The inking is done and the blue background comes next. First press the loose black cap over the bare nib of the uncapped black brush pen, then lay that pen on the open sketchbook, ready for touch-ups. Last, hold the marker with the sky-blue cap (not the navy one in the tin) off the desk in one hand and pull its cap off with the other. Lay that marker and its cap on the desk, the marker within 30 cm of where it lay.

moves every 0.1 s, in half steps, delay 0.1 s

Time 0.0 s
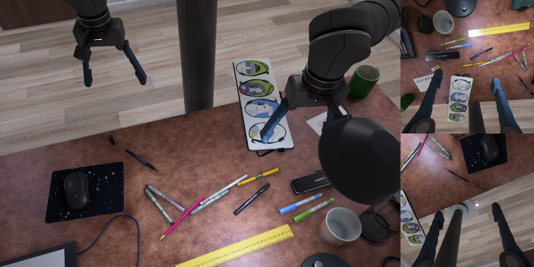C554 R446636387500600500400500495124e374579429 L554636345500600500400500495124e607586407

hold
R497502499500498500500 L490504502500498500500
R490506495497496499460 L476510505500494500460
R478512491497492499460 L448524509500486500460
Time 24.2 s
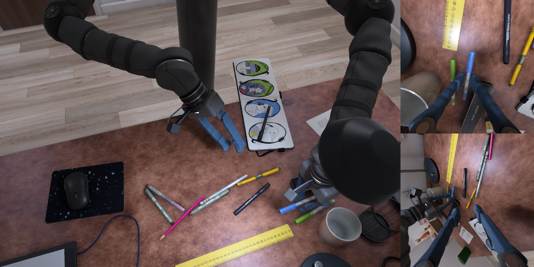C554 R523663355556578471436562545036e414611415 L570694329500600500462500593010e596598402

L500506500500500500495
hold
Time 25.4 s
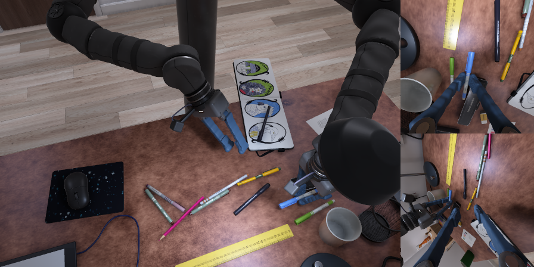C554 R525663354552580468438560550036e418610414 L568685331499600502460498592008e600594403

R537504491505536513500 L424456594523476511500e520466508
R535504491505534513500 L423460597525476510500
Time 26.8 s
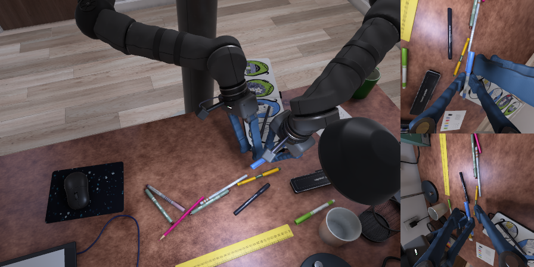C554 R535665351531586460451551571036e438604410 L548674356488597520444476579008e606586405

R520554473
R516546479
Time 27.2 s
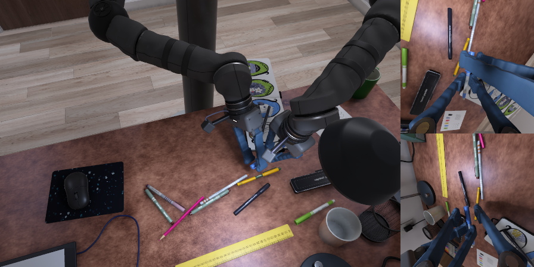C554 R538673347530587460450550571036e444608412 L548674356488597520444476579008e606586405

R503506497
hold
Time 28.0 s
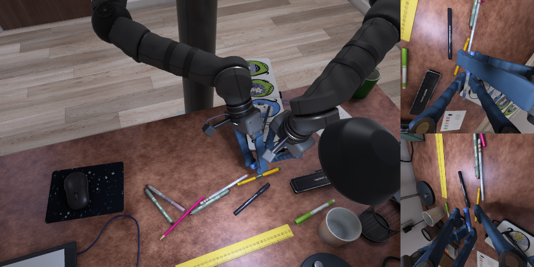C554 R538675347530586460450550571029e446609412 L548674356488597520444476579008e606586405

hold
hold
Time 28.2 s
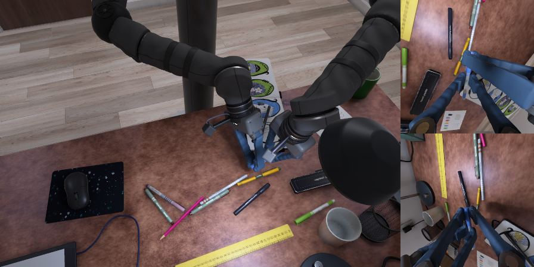C554 R539675347530586459450550571011e446609412 L548674356488597521444476579008e606586405

hold
R499500498
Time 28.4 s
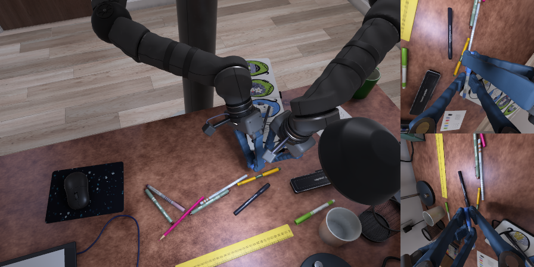C554 R538675347530586459450550571011e445609412 L548674356488597521444476579008e606586405

R497500497 L503500503
R492500495 L506500504
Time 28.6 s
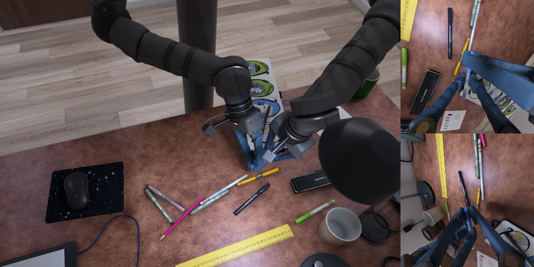C554 R539675347530586459450551571011e445609412 L548674356488597521444476579008e606586405

R486500490 L512500508
R476502481 L518500513
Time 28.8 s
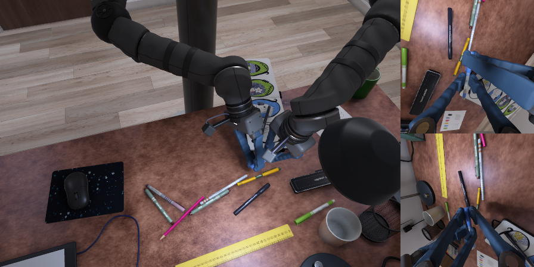C554 R539675347530586459450551571011e445609412 L548674356488597520444476579008e606586406

R471502479 L520500514
R473500480 L519498512
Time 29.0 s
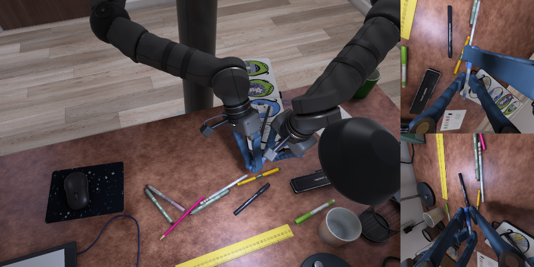C554 R537675346530586459450550571011e444609412 L549674357488597520444476579008e607586406

R475500484 L514500510
R485500488 L508500505
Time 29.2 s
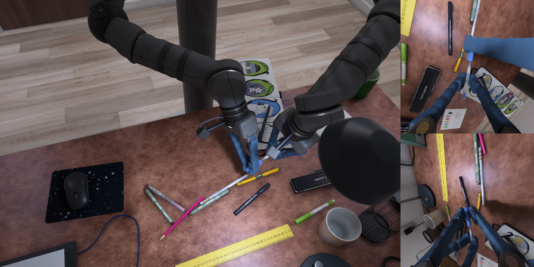C554 R534675344530586460451550571011e443609412 L551674358488597520444476579008e609586408

hold
hold
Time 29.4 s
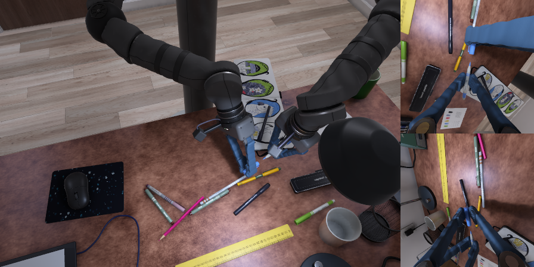C554 R533675343530586460450550571011e442609412 L552674359488597520444476579008e610586408

hold
R493504511503500503500 L506504500497506499500
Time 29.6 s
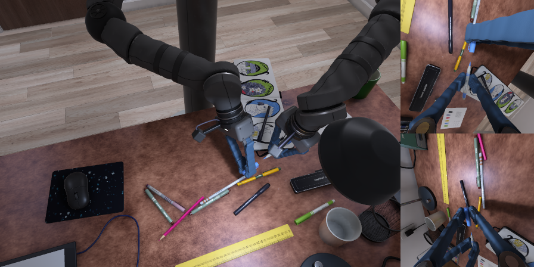C554 R533675343530586460450550571011e442609412 L552674359488597520444476579008e610586408

R485508523508500505500 L513508501495512498500
R472514545515500512500 L525514504490526497500
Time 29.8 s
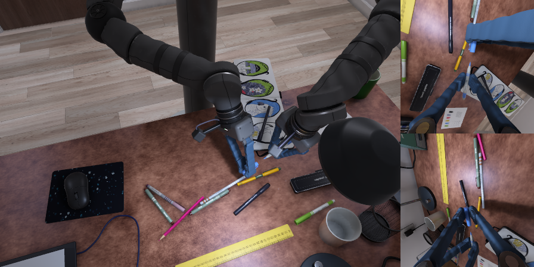C554 R532675343529587460450549571011e442609412 L553674359488597520445477580008e610586408

R461520561523500517500 L534520505489536498500
R454524572529500521500e489486493 L542526504484544497500
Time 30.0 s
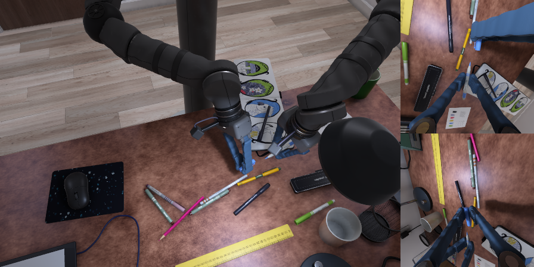C554 R530676347527589464449545573011e441609412 L555675359491598518451480585008e611586409

R450526578532500524500 L544528505484546497500
R450526583532498524500 L547528506482548496500
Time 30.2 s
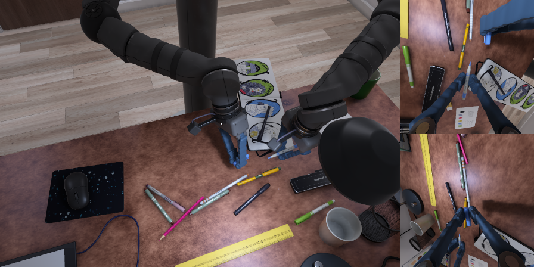C554 R526678353522593471447537576011e439608411 L558677359493599515462483591008e612587411

R448526583532498524500 L545528507482548496500
R450526583532500524500 L545528507482548496500
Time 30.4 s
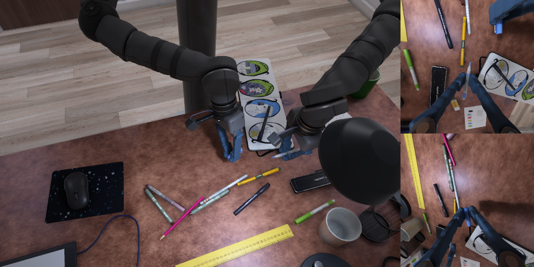C554 R522680359516596479444526579011e438607411 L562679360496599511474488596008e615588413

R450526578532500524500 L544530505483546495500
R459530568529500521500 L537534503486540497500
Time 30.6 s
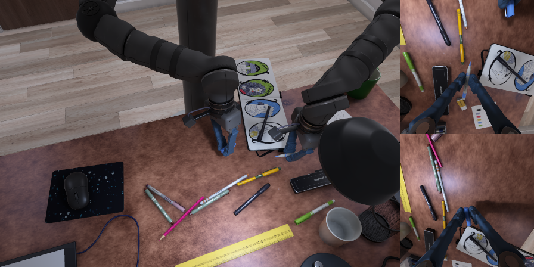C554 R518682366509599487443516580011e437607411 L566682360498600506487493599008e618589416

R466538553523500517500 L530540502489530498500
R478546534515500512500 L518546502491520499500
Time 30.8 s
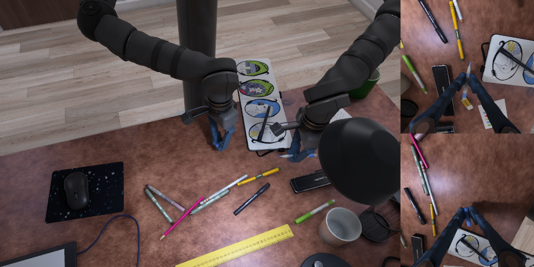C554 R515685371504600495442506581011e438606411 L569684360499600503499497600008e620590418

R489550517508500505500 L509548501
R496542508 L503542501e494512496
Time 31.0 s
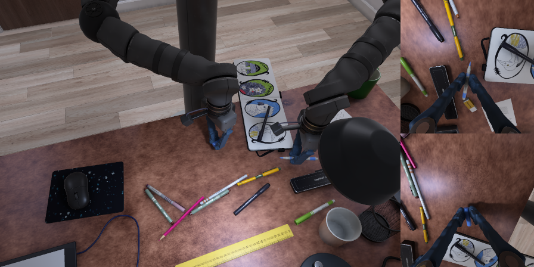C554 R513688374501600499442501581011e439608411 L570688361500600500504500600008e621592419

R499532503 L500532500
R501518502
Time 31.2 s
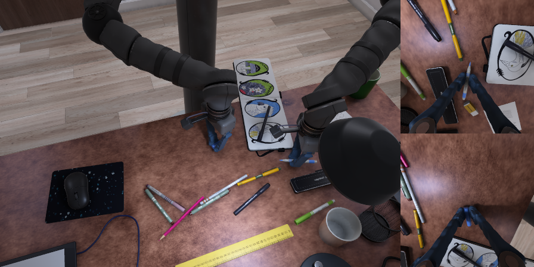C554 R513692375500600500442500581011e440610412 L570692361500600500505500600008e621594419

R500508500500500500513 L500508500500500500516
hold
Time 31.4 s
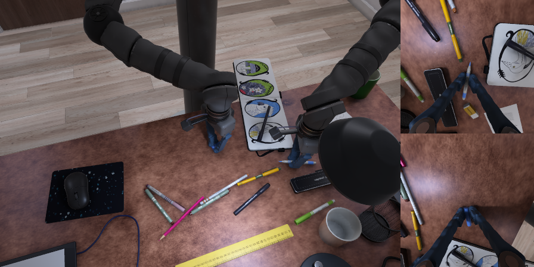C554 R512693375500600500442500581011e440611412 L570693361500600500505500600008e620594419

hold
hold
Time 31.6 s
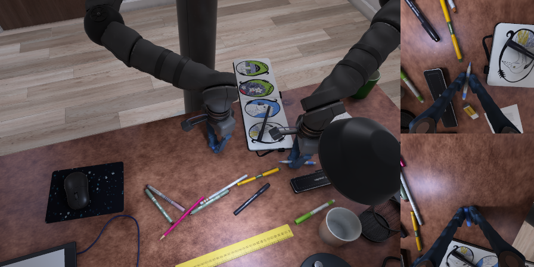C554 R512694375500600500442500581014e440611412 L570693361500600500505500600013e620594419

hold
hold
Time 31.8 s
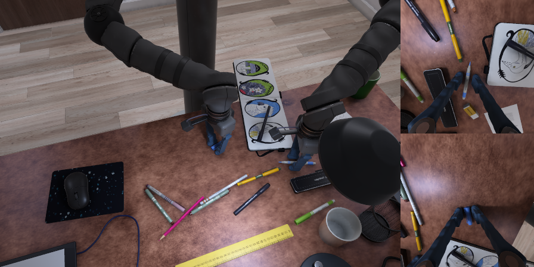C554 R512694375500600500442500581024e440611412 L570693361500600500505500600024e620594419

hold
hold
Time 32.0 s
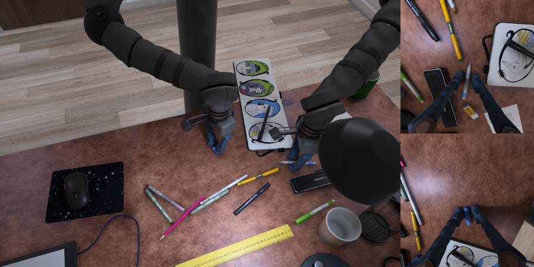C554 R513693375500600500442500581024e440611412 L570693361500600500505500600024e620594419

R500488500 L500488500
R500472500 L500472500
R500442500 L500440500
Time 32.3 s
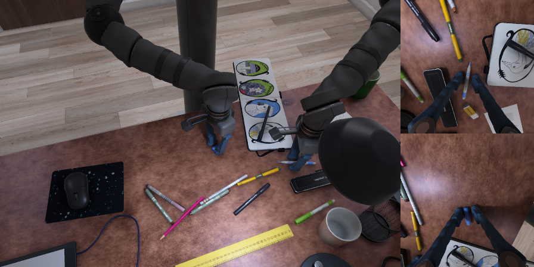C554 R513693375500600500442500581024e440611412 L570693361500600500505500600024e620594419

R500414500 L500414500
R500394500 L500394500
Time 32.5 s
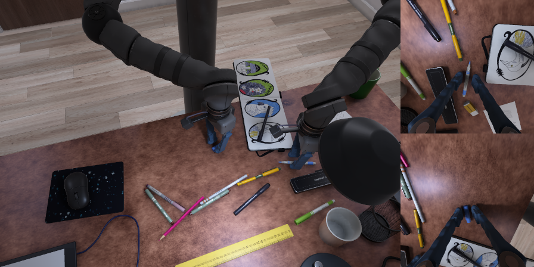C554 R513690375500600500442500581024e439609412 L570690361500600500505500600024e621592419

R500392500500500500540 L500392500502500499540
R500410500500500500540 L500410500502500499540
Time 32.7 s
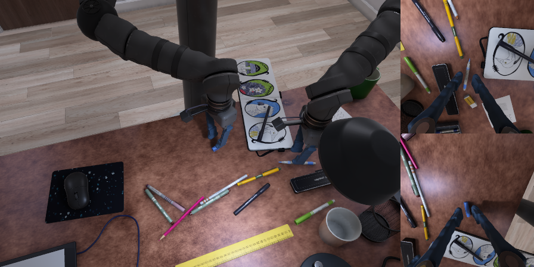C554 R513682375500600500442500581024e438604410 L570682361500600499505501600024e623589421

R500434500500500500540 L500434500502500499540
R500464500503500501540 L500464500502500499540
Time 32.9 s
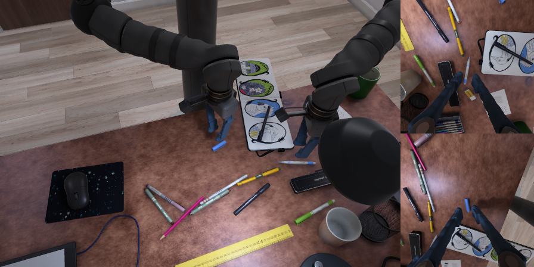C554 R513675375500600499442501581024e436599409 L570675361500600499505501600024e624586421

R500484500503500501540
R500496500501500502517
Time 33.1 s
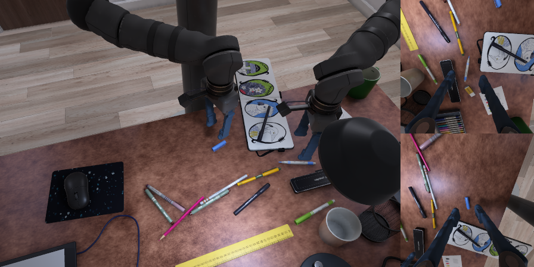C554 R513669375500600499442501581053e436596408 L570669361500600500505500600064e624584422

R500498500500500500500 L500498500
hold
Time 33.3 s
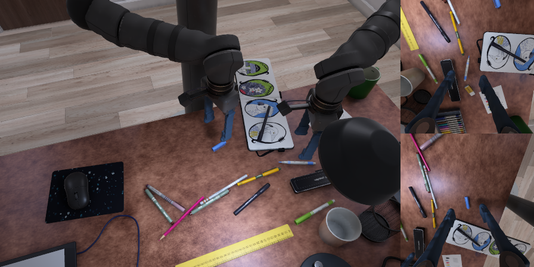C554 R513669375500600500442500581068e436596408 L570669361500600500505500600064e624584422

hold
hold
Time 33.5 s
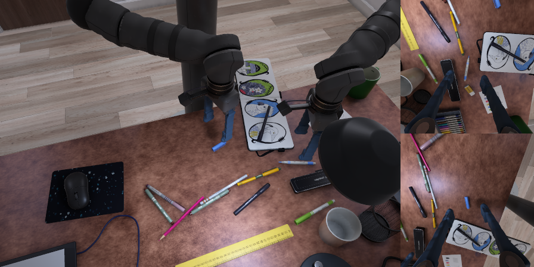C554 R513669375500600500442500581070e436596408 L570668361500600500505500600069e624584422

hold
hold
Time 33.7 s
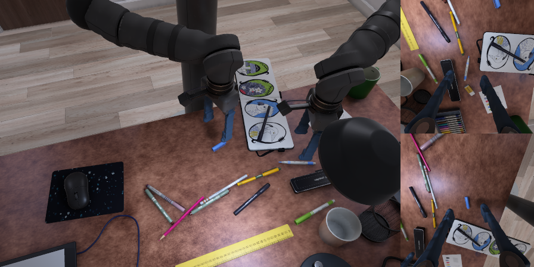C554 R513669374500600500442500581070e436596408 L570668361500600500505500600069e624584422

hold
hold
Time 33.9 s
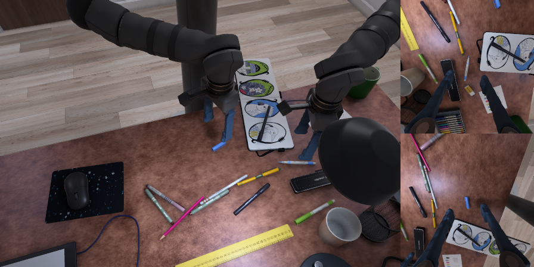C554 R513669374500600500442500581070e436596408 L570668361500600500505500600069e624584422

hold
hold
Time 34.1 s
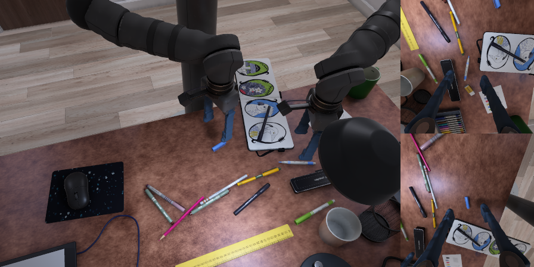C554 R513669374500600500442500581070e436596408 L570668361500600500505500600069e624584422

hold
hold
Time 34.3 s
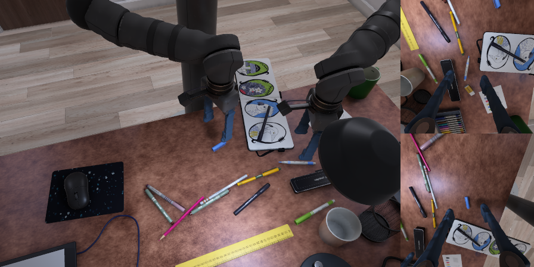C554 R513669374500600500442500581070e436596408 L570668361500600500505500600069e624584422

done
